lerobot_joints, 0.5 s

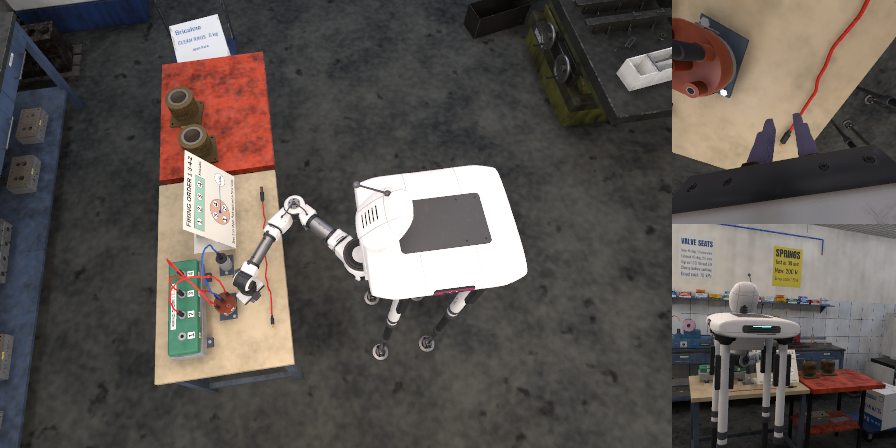R joints 56 87 -92 113 88 -89 105, 695 4 116, -1 1 -100, -75 -66 0, 26. Torso joints 684. Base. Camera 352 579 2018, -2 -42 -91, -99 12 -3
{"j1.pos": 56.2, "j2.pos": 87.0, "j3.pos": -91.8, "j4.pos": 112.6, "j5.pos": 87.5, "j6.pos": -89.2, "j7.pos": 104.9, "grip.pos": 23, "t1.pos": 683.7, "forward.pos": 0.0, "left.pos": 0.0, "turn_left.pos": 0.0}

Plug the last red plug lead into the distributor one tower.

{"j1.pos": 60.6, "j2.pos": 81.7, "j3.pos": -89.3, "j4.pos": 111.6, "j5.pos": 96.7, "j6.pos": -87.2, "j7.pos": 115.3, "grip.pos": 23, "t1.pos": 675.8, "forward.pos": 0.0, "left.pos": 0.0, "turn_left.pos": 0.0}
